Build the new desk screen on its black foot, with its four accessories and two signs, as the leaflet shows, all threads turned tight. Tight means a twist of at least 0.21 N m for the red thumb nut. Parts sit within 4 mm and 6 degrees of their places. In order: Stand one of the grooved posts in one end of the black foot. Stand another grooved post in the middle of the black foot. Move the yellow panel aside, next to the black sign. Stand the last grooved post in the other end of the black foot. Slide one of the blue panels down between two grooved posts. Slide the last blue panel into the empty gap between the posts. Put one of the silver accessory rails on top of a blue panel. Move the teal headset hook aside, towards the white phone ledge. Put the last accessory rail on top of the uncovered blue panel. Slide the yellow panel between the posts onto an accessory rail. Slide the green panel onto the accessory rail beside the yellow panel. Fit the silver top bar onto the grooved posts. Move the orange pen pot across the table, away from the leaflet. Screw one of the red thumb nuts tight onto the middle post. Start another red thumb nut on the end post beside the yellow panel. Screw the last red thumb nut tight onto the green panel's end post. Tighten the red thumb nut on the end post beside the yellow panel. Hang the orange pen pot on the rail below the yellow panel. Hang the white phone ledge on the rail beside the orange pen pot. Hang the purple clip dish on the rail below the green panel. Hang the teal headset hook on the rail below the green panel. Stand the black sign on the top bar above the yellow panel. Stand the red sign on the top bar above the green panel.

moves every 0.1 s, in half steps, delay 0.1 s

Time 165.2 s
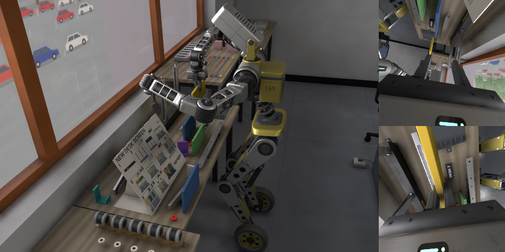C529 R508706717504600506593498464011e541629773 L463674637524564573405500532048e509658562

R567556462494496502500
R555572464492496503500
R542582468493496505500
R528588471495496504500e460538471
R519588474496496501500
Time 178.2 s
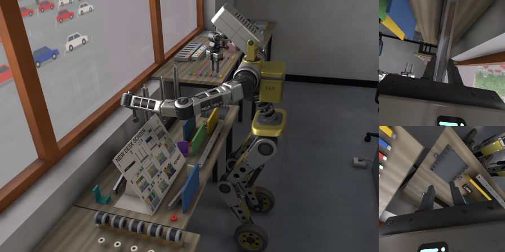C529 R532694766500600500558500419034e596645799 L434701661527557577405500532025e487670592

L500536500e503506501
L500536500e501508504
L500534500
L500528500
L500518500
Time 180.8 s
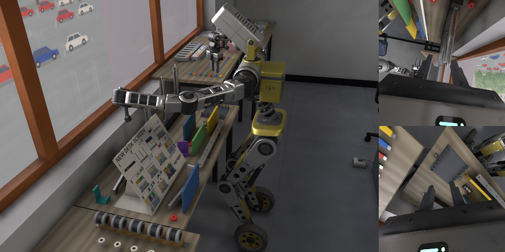C529 R532694766500600500558500419034e596645799 L434679620524558578405497532042e491659583

L556516406
L558524410499500503500
L559534414491500503500
L561542413482500504500
L559550414473500507500
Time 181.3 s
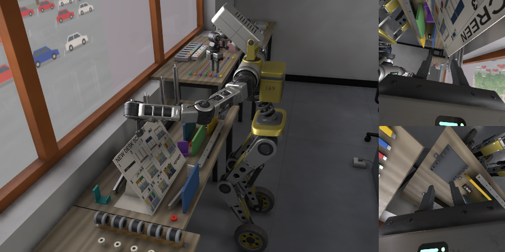C529 R532694766500600500558500419034e596645799 L450686595523562575405496532042e507661564

L559554414463500511500
L560556416458500513500
L560558416458500513500
L560558416459500510500
L560560418459500510500e580488474
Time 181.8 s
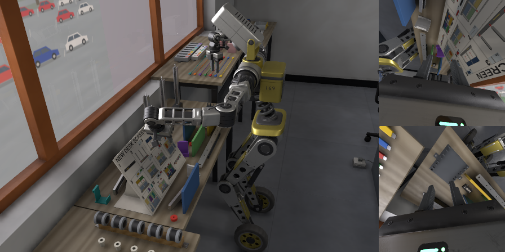C529 R532694766500600500558500419034e596645799 L467701572515586549405498532042e528658551

L559562420458500513500e582490480
L559562420458498513500e582486486
L559562420458498513500e578482492
L556560423460500512500e569480497
L545548440471500508500e555488500
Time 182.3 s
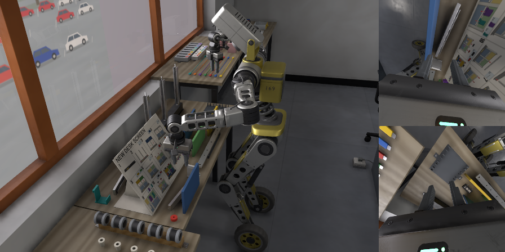C529 R532694766500600500558500419034e596645799 L483718550503599511405500532042e551654546

L534536458482500504500e532490501
L516518480e515494501
L506504494498500501500
hold
hold
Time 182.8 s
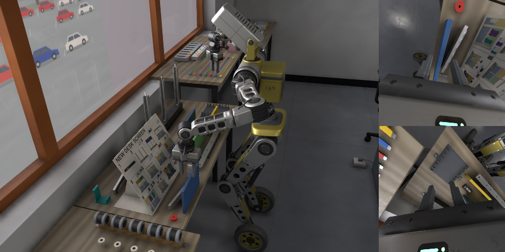C529 R532694766500600500558500419034e596645799 L489724542500600500405500532042e559652547

L498500501
hold
L500508500
L502522499
L502534499
L501540502
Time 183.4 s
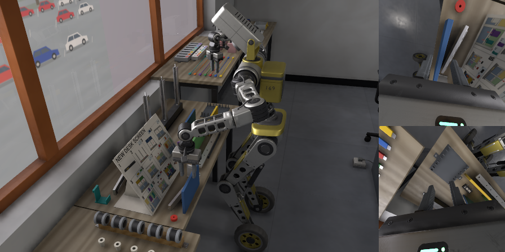C529 R532694766500600500558500419034e596645799 L489727542500600500405500532042e558652547

L501540502
L500538500
L500534500
L500526500
L500514500
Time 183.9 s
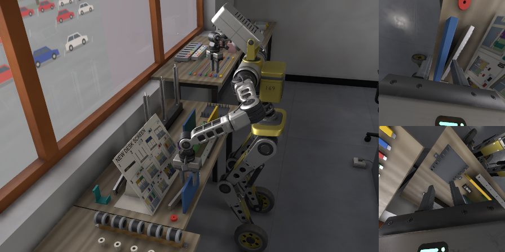C529 R532694766500600500558500419034e596645799 L489737542500600500405500532042e555653546

hold
hold
L500500500500502500460
L500500500500502500460
L500500500500500500475
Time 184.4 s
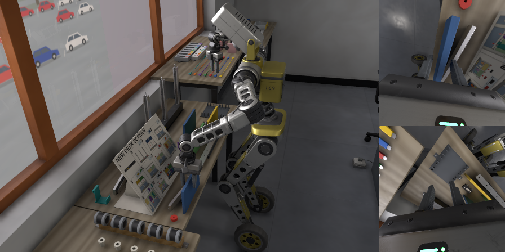C529 R532694766500600500558500419034e596645799 L489739542500600500405500532025e554653546

hold
L500498500
L500488500
L500476500
L500466500e513502500
L500460500
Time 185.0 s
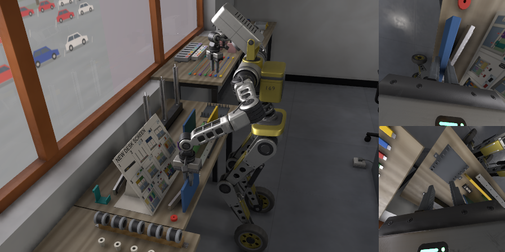C529 R532694766500600500558500419034e596645799 L489736542500600500405500532011e555653546

L500460500
L500468500
L500482500
hold
hold
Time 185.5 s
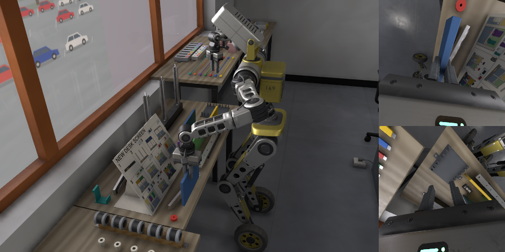C529 R532694766500600500558500419034e596645799 L489728542500600500405500532011e558652547

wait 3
L498502501
hold
L500500500
hold
hold
L526494495
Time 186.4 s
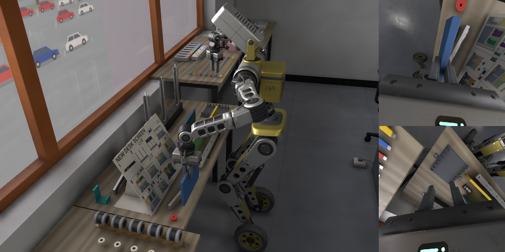C529 R532694766500600500558500419034e596645799 L489728542500600500405500532011e558652547

L552486497
L567472521e567486510
L564462550503502501500e573488515
L545458575
L525458589
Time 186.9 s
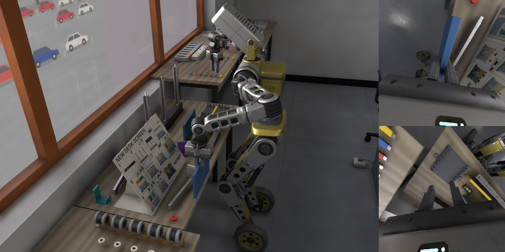C529 R532694766500600500558500419034e596645799 L503721549499600500406499533011e572649549

L506460597
L494460599e483500495
L486462598e466510488
L481462598
L479462596
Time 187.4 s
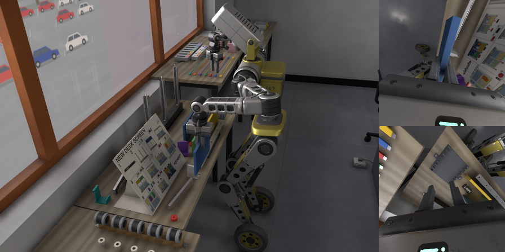C529 R532694766500600500558500419034e596645799 L503710575499600500406499533011e571647549

L476464595
L472464597
L472462595
L469462593
L467462594
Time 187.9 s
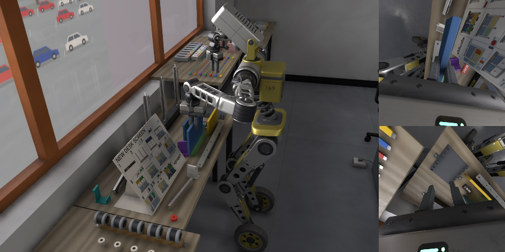C529 R532694766500600500558500419034e596645799 L496700601500600500406500533011e547652547

L465462593
L462460592
L461460590
L459460590500500500500e390502581
Re500502500 L459460590e409474580
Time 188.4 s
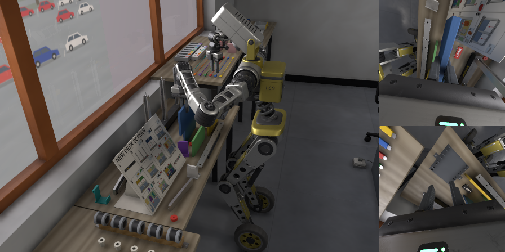C529 R532694766500600500558500419034e596645799 L486689626500600500406500533011e511661561

L459458588500500500500e430454577
L458456587e443446575
L456456585500498500500e456436575
L453456584e468428577
L452454580e478426577
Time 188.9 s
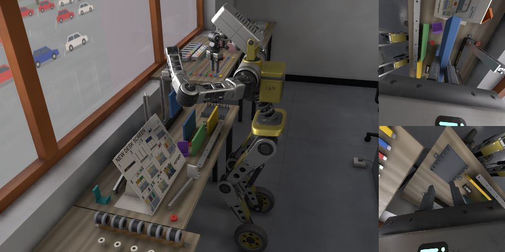C529 R532694766501600500558500419034e596645799 L474677650501600499405501532011e492649583

L449452577502500499500e487424579
L442452575e493434583
L436454571e497442590
L432456566e499460594
L428456561501502504500e499476600
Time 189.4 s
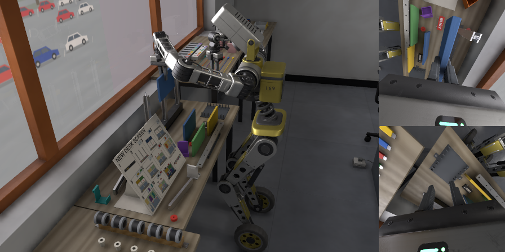C529 R532694766501600500558500419034e596645799 L458664671502600499405502531011e488630606

L428462555e501486606
L439470543
L452478532
L470490517
hold
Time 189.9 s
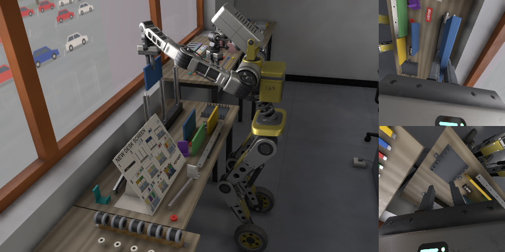C529 R532694766500600500558500419034e596645799 L442655683500600500405500532011e489626633

hold
L499500498
hold
hold
L502508499
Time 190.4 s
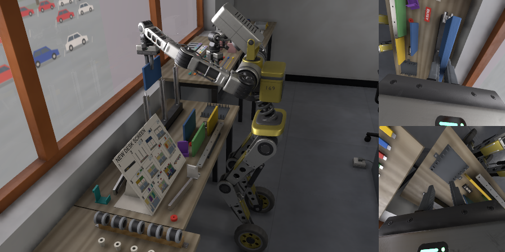C529 R532694766500600500558500419034e596645799 L442655683500600500405500532011e490626636

L503518497
L503526497
L502532499
L500532500
L500528500
